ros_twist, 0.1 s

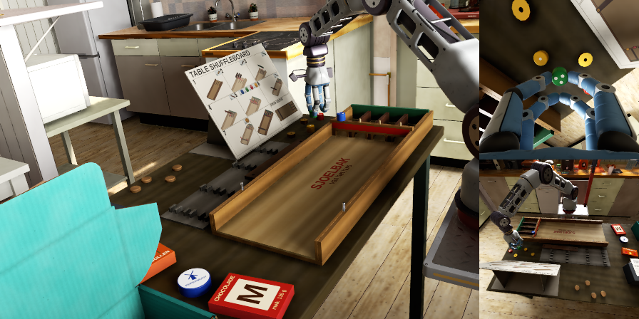R 886 -387 59, 1 0 -100, 71 -71 0, 20, tips 19 -16 147, 18 19 147, -18 6 142, -18 -6 142. Base. Camera 227 961 543, 55 -74 -39, -82 -55 -12

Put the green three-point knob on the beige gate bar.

twist: {linear: {x: -0.073, y: 0.039, z: 0.201}, angular: {x: 0.02, y: 0.07, z: -0.96}}
gripper: {position: 0.005}
thumb: {thumb_x: 0.000, thumb_y: -0.010, thumb_z: 0.000}
index: {index_x: 0.000, index_y: 0.011, index_z: 0.003}
middle: {middle_x: 0.000, middle_y: 0.012, middle_z: 0.003}
ring: {ring_x: 0.000, ring_y: -0.012, ring_z: 0.003}
cmd_vel: {linear: {x: 0.000, y: 0.000}, angular: {z: 0.00}}
